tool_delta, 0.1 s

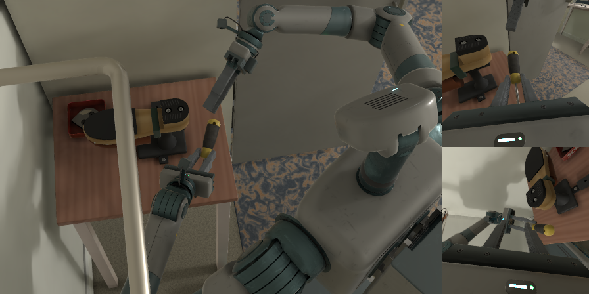R -15 1347 832, -51 43 -75, 14 90 41, 52. L -31 1475 759, 30 53 80, 95 -13 -27, 29. Base. Camera 1586, 1 88 47, 100 -1 0

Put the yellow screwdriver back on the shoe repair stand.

R500500500 L491489554518490484490 B500500500
